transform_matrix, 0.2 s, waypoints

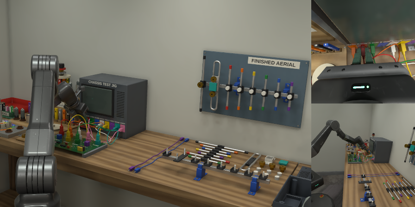R 272 739 64, 45 46 -77, 71 -70 0, 12. Base. Camera 99 -1245 644, 26 94 -24, 97 -25 4
matrix: 0.534 0.714 0.453 0.272 0.548 -0.700 0.458 0.739 0.644 0.004 -0.765 0.064; gripper: 0.012
base: 0.000 0.000 0.000

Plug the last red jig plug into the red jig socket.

matrix: 0.519 0.720 0.460 0.279 0.545 -0.694 0.471 0.746 0.659 0.006 -0.752 0.064; gripper: 0.000
